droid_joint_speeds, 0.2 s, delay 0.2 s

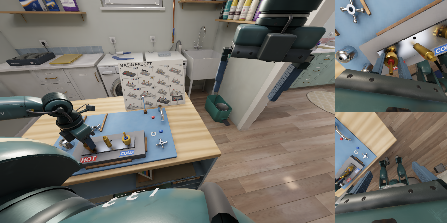R joints 128 25 -94 95 -55 99 -108, 388 -66 358, 0 0 -100, 0 -100 0, 110. L joints 46 110 -65 132 -90 69 -165, 251 427 80, -1 0 -100, -16 -99 0, 34. Torso joints 416. Base. Camera 109 28 492, 71 25 -66, 33 -94 0

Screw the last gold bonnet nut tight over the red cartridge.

[0.00, 0.00, 0.00, 0.00, 0.00, 0.00, 0.00, 0.00, 0.00, 0.01, -0.01, -0.01, 0.02, -0.02, -0.04, 0.77, 0.000, 0.000, 0.000, 0.00]
